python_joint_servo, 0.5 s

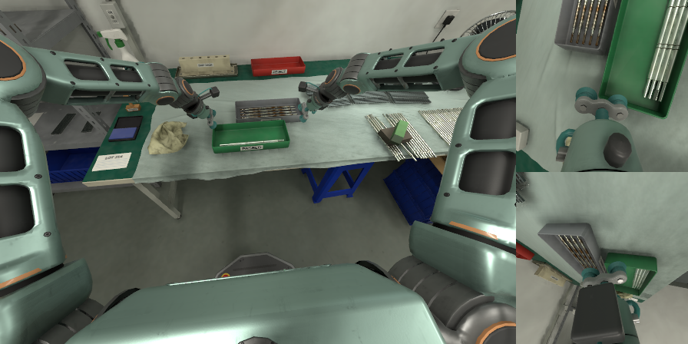R joints 126 27 27 85 14 -24 65, 688 -247 88, 38 34 -86, -91 -1 -41, 40. L joints 123 14 34 84 17 -18 78, 690 112 88, 39 -34 -86, -91 0 -41, 40. Torso joints 516. Camera 120 -8 554, 55 -6 -84, -10 -99 0
right.servo_j([2.196, 0.479, 0.463, 1.488, 0.247, -0.413, 1.139])
right.gripper.move(0.040)
left.servo_j([2.145, 0.250, 0.590, 1.474, 0.296, -0.316, 1.353])
left.gripper.move(0.040)
torso.move(0.516)

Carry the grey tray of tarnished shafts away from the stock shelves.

right.servo_j([2.006, 0.437, 0.457, 1.049, 0.173, -0.637, 1.062])
left.servo_j([1.950, 0.049, 0.602, 0.990, 0.283, -0.500, 1.334])
